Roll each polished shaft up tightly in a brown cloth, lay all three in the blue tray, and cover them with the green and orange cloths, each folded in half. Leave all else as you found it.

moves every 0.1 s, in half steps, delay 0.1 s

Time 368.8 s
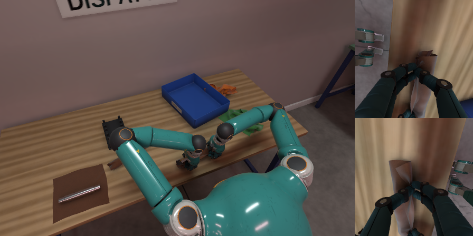C547 R548735411489598518551521417000t500492646i512504647m488504647e621684435 L518735393489598518449479583000t500509647i512497648m488498648e456652365

R505500494497502497500t500484500i500519500m500519500 L504500493t500515499i500480499m500480499
R505500494497500497500t500481500i500521500m500521500 L505502494497500497500t500518500i500478500m500478500
R504502493494500498500m500516500 L505502494497500497500t500514500i500483500m500483500
R504502493 L504502495495500496500e501498498
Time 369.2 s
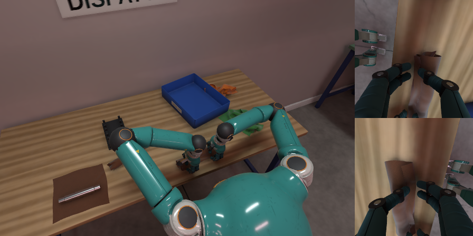C547 R549735410491598516551518416026t500477646i512520647m488521647e621684435 L519736391491598515449482584026t500523646i512480647m488480647e456652366

R502500494497500497500t500498500m500503500 L504500495495500496500
R502500494497500497500 L505500494497500497500i500499500
R502502494497500497500 L504502493496500499500
R504502493494500498500 L504502493496500499500
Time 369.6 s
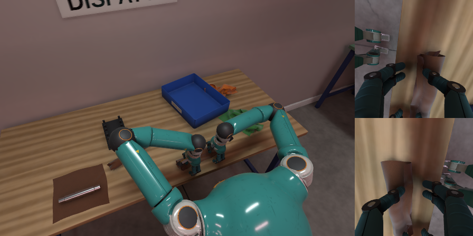C547 R550735408492599513551515415035t500473645i512526647m488526647e621685435 L520736390493599512449486585035t500527645i512474647m488475646e456652366

R505502494 L504502495497500497500
R505502494497500497500 L505502494495500496500
R504502493495500496500 L504502495
R501502496 L503502497497500497500
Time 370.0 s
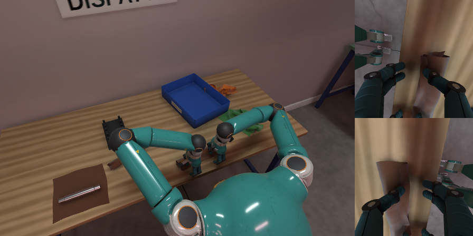C547 R551736407494599510551511415035t500473645i512526647m488526647e621685435 L521736389494599509448489585035t500527645i512474647m488474646e456652366

R503502497496500499500 L501502496494500498500
R504504495494500498500 L502504494494500498500
R502504494493500496500 L505504494495500496500
R504506493494498495500 L507506492494500495500
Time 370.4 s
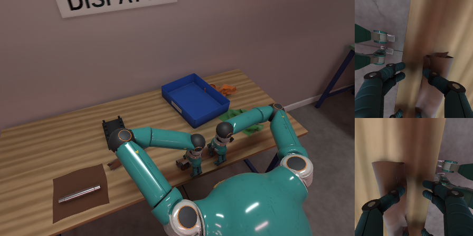C547 R552737406496600506551507414035t500473645i512526647m488526647e621686435 L522737387496600506448493585035t500527645i512474647m488474646e455654366

R505506491495500496500 L505504491493500496500
R506506490494500498500 L505504491494500498500
R508504488 L508504488497500497500
R508504488497500497500 L506506487497500497500
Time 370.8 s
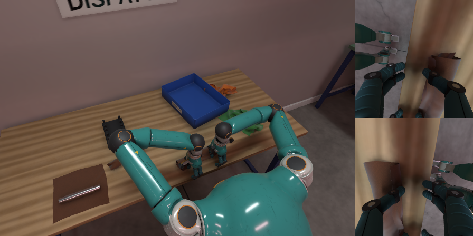C547 R553738404499600502552502414035t500473645i512526647m488526647e621686435 L523738386499600502448498585035t500527645i512474647m488474646e455655366

R506504490 L505504488
R502502494498500499500 L504502493
hold
hold
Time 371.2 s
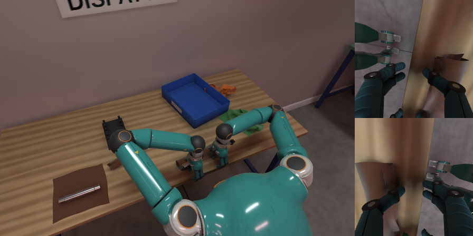C547 R554738402500600500552500415035t500473645i512526647m488526647e621687435 L524739383500600500448500585035t500527645i512474647m488474646e455655366

hold
R500490497t500492500i500508500m500508500 L500492500t500509500i500492500m500492500
R501480496502500501500t500483500i500517500m500517500 L501482498t500517500i500483500m500483500
R501474496t500479500i500521500m500521500 L504474498502500501500t500521500i500479500m500479500
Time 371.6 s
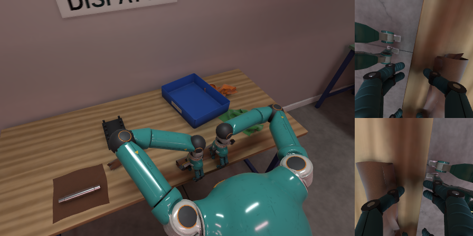C547 R554736402499600501552501415048t500467646i512532647m488532647e620686435 L524737383500600500448500585048t500534646i512468647m488468647e455654366

R501474498503500503500 L504472498503500503500
R498476499 L504474501503500503500
R497478500504500501500 L503476503503500503500
R492478506506500502500 L499478510506500502500e505480494
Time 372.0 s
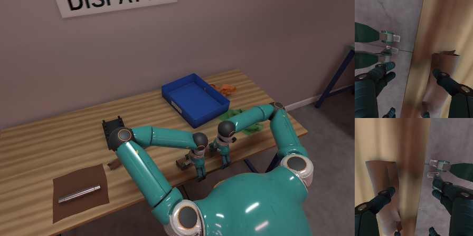C547 R554731401498600503552504415079t500452645i512547647m488547647e620682435 L525731383498600503448497585078t500548646i512453647m488453647e456651365

R488478514507500504500 L497480519507500504500e502480494
R481480521507500504500 L492480527507500504500e502486494
R475484529507500504500 L488482535507500504500e504490495
R472486534507500504500 L486486541506500505500
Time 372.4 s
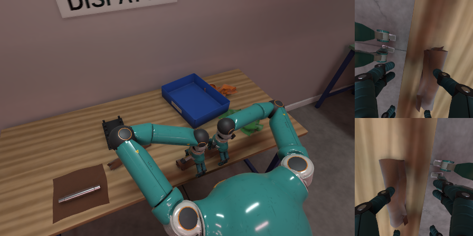C547 R550727406495600508552510415079t500451645i512547647m488547647e618680435 L523727389495600508448491585079t500549645i512453647m488453646e457647364

R472490534508500507500 L484490542508500507500
R474494533508500507500 L484494539509500505500
R476498530509500505500 L487498536509500505500
R478500528509500505500 L487500533507500504500
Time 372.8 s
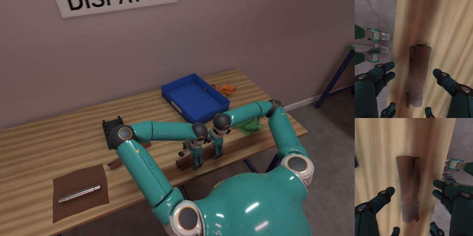C547 R544725413491599514551516416079t500451645i512547647m488547647e616679435 L520725398491599514449484584079t500549645i512453647m488453646e458647364

R479502527509500505500 L488502532507500504500
R480504525507500504500 L488504532509500505500
R480504523507500504500 L489504528509500505500
R481506521506500505500 L490506526507500504500
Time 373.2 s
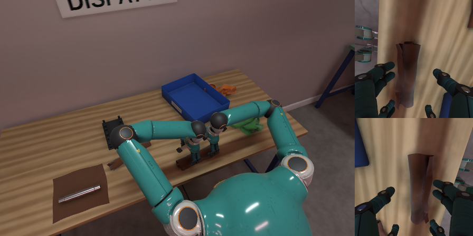C547 R540726419489597519550523417079t500451645i512547647m488547647e615679435 L517726405488597519449477583079t500549645i512453647m488453646e458648365

R484506521506500505500 L489506525506500502500
R486508519506500502500 L491508522505500504500
R487508515506500502500 L493506517505500504500
L496504510
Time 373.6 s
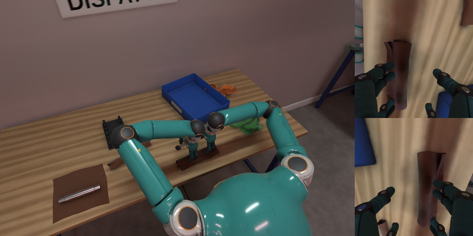C547 R536727423486596524550527418079t500451645i512547647m488547647e614680435 L515727410486596523450473582079t500549645i512453647m488453646e459649366

R500500503
hold
R500500500
L500502500
R500506500500498500500 L500506497500498500500
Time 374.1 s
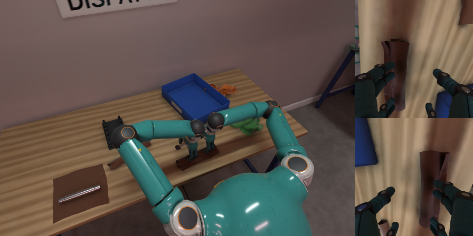C547 R536727423486596524550528418079t500451645i512547647m488547647e614681435 L515728410485596523450472582079t500549645i512453647m488453646e459649366

R500512500500496500500 L501510496500496500500
R499516502500496500500 L500514497500496500500e505500504
R496516502500496500500 L500518500500496500500
R496514505 L497516503
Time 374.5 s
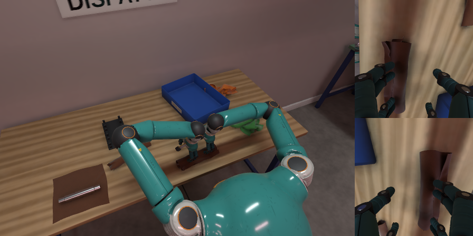C547 R536729423485596524552528419079t500451645i512547647m488547647e614682435 L515730410485596523448472581079t500549645i512453647m488453646e459650367

R498514506 L496514505
R498506506 L496504507
R495500506 L496498507
R493496508 L496496507502500501500
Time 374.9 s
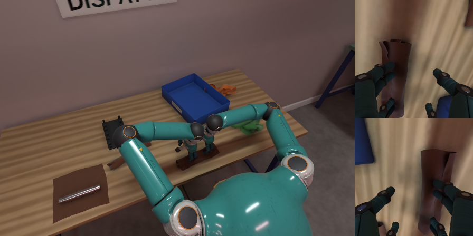C547 R535732424485596523552528419079t500451645i512548647m488548647e614683435 L515732410485596523448473581079t500549645i512453647m488453646e459651368

R493496508502498501500 L495496509
R495496509 L494496510
R494496510502500501500 L494496510
R492496512 L494496510502500501500
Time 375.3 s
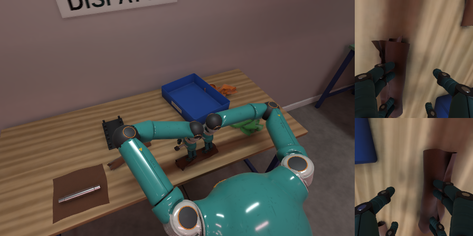C547 R534731426484596524553529420080t500451645i512548647m488548647e614682435 L513731413484596524448472580079t500549645i512453647m488453646e459651367

R492498512502500501500 L492498512
R491498513 L491498513503500500500
R491498513502500501500 L491498513
R489500512 L491498513502500501500
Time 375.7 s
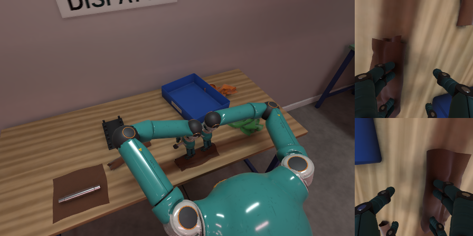C547 R532730429484596524553529420080t500451645i512548647m488548647e613682435 L512731415484596525448470580079t500549645i512453647m488453646e458651367

R489502512503500503500 L491498513
R491502513 L492498512502500501500
R491504513 L492498512
R491504513 L491500513502500501500
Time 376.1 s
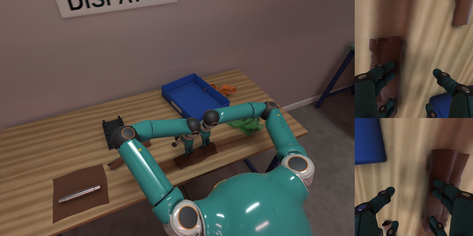C547 R531729432483595525553530421079t500451645i512548647m488548647e612682435 L510730418483595526448469580079t500549645i512453647m488453646e458652367

R492504512503502503500m500501500 L491500511
R492504512 L494500510502500501500
R494506510i500501500m500502500 L494502510
R495504509503500500500 L495502509
